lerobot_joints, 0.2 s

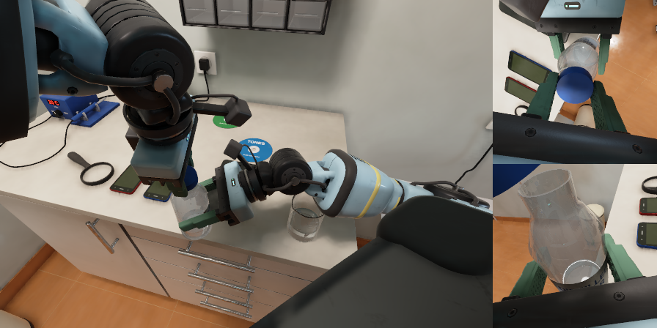R joints 52 50 -42 125 -98 38 -23, 447 -79 103, 33 88 -34, 94 -35 0, 62. L joints 155 -2 -114 95 -59 61 141, 429 -86 206, 24 -8 -97, -80 55 -24, 40. Torso joints 448. Camera 161 -41 471, 63 -37 -68, -51 -86 0
{"right_j1.pos": 52.3, "right_j2.pos": 50.3, "right_j3.pos": -41.5, "right_j4.pos": 125.3, "right_j5.pos": -97.9, "right_j6.pos": 37.9, "right_j7.pos": -22.7, "right_grip.pos": 57, "left_j1.pos": 155.0, "left_j2.pos": -2.5, "left_j3.pos": -114.4, "left_j4.pos": 95.3, "left_j5.pos": -59.4, "left_j6.pos": 60.6, "left_j7.pos": 140.6, "left_grip.pos": 36, "t1.pos": 447.7}

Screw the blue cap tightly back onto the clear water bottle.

{"right_j1.pos": 52.2, "right_j2.pos": 50.4, "right_j3.pos": -41.5, "right_j4.pos": 125.2, "right_j5.pos": -97.5, "right_j6.pos": 37.9, "right_j7.pos": -23.0, "right_grip.pos": 50, "left_j1.pos": 154.3, "left_j2.pos": -2.9, "left_j3.pos": -115.2, "left_j4.pos": 94.9, "left_j5.pos": -60.1, "left_j6.pos": 59.9, "left_j7.pos": 140.7, "left_grip.pos": 1, "t1.pos": 447.4}
